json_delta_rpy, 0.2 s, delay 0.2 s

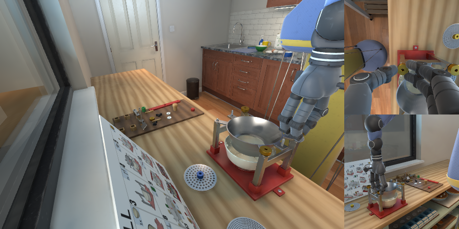R 558 131 178, 0 0 -100, 99 -17 0, 15, tips 0 -20 176, 15 18 178, -15 16 177. Base. Camera 1030 261 455, -44 -75 -49, -84 54 -6

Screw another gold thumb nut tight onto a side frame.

{"arm": {"position": {"x": 0.9, "y": 2.0, "z": -0.7}, "rotation": {"roll": 0.6, "pitch": 0.0, "yaw": -21.2}, "grip": 0.00}}
